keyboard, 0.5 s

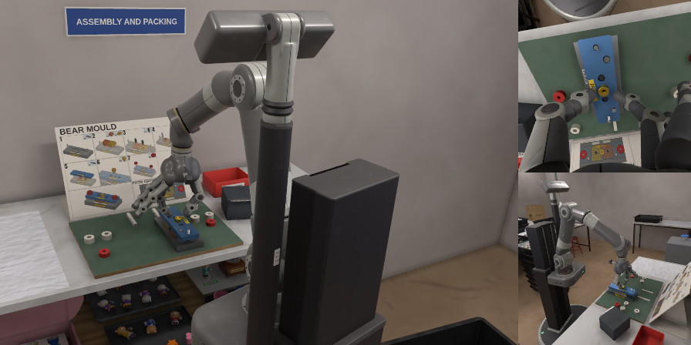R -196 717 1414, -5 100 -2, -95 -5 -31, 29, tips 0 -27 176, 30 121 160, 0 25 178, -30 119 161. Base. Camera 812, 2 38 92, 100 -6 0

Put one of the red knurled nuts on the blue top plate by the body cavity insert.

> d1 r25 index 0 2 -2 ring 0 1 0
